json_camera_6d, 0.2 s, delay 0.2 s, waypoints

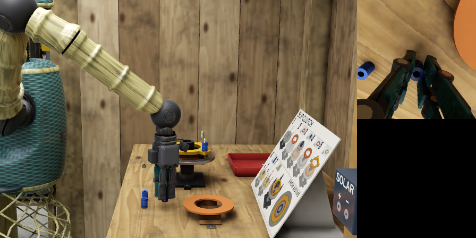R -40 213 1347, -2 98 19, 41 18 -89, 15. Base. Camera 512, 1 -98 -19
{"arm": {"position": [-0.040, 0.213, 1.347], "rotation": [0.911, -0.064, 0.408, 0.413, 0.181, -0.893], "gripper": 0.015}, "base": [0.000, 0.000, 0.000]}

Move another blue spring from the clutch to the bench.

{"arm": {"position": [-0.041, 0.232, 1.350], "rotation": [0.905, -0.071, 0.418, 0.424, 0.172, -0.889], "gripper": 0.000}, "base": [0.000, 0.000, 0.000]}
